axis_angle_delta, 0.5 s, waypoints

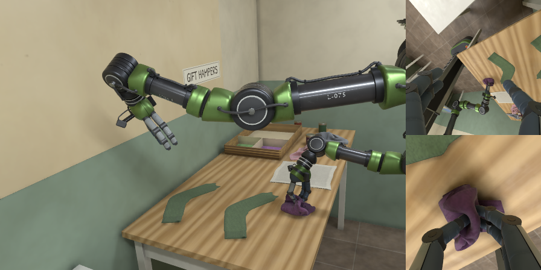R 453 -165 822, 7 9 -99, -62 -78 -11, 2, tips 0 -10 145, 12 9 147, -12 10 147. L 716 330 1217, -42 -21 -88, 76 -62 -21, 100, tips 0 59 145, 12 -58 147, -12 -58 147. Base. Camera 163 1040 1500, 49 -82 -29, -87 -49 -8

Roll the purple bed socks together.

right position: 0.0 0.0 -0.1; rotation: -0.96 0.09 -0.25 0.1; gripper: 4.9; thumb: 0.0 -2.6 0.0; index: 0.0 2.3 -0.1; middle: 0.0 2.3 -0.1
left position: 0.0 0.0 0.0; rotation: -0.63 -0.77 0.13 0.2; thumb: 0.0 0.0 0.0; index: 0.0 0.0 0.0; middle: 0.0 0.0 0.0
base: 0.0 -0.1 0.0
